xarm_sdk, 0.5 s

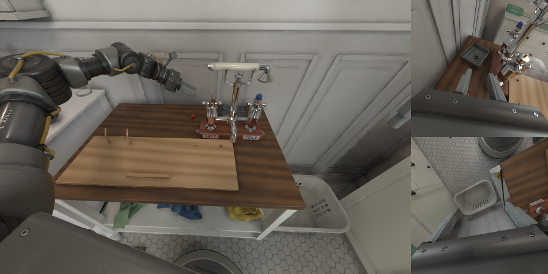R 472 -360 271, 0 0 -100, 0 100 0, 110. L 694 242 160, 30 -79 -53, -93 -36 1, 36. Base. Head 16 44. Camera 129 22 460, 69 20 -70, 27 -96 0
right.set_servo_cartesian([471.9, -360.3, 271.3, 179.8, 0.2, 180.0])
right.set_gripper_position(850)
left.set_servo_cartesian([694.4, 241.6, 159.7, 179.1, -58.0, -67.9])
left.set_gripper_position(277)
base.move(0.0, 0.0, 0.0)
head.move(16.0, 44.2)

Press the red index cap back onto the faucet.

right.set_servo_cartesian([472.0, -360.3, 271.2, 179.8, 0.2, 180.0])
left.set_servo_cartesian([705.6, 259.2, 52.7, 178.8, -58.0, -69.5])
